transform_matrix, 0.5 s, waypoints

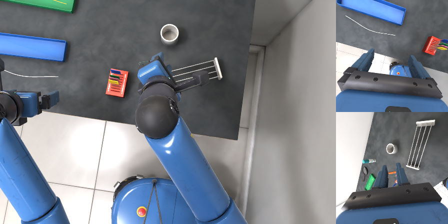R 587 116 1027, 62 7 -79, -60 -61 -52, 25. L 472 416 981, 30 4 -95, 12 -99 0, 94. Camera 406 75 1749, 10 1 -100, 15 -99 0
right matrix: 0.512 -0.599 0.615 0.587 -0.792 -0.606 0.070 0.116 0.331 -0.524 -0.785 1.027; gripper: 0.025
left matrix: 0.945 0.120 0.304 0.472 0.115 -0.993 0.036 0.416 0.306 0.000 -0.952 0.981; gripper: 0.094

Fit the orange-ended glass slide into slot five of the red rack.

right matrix: 0.764 -0.200 0.614 0.587 -0.246 -0.969 -0.009 0.178 0.597 -0.144 -0.790 1.039; gripper: 0.021
left matrix: 0.945 0.120 0.304 0.472 0.115 -0.993 0.036 0.416 0.306 0.001 -0.952 0.981
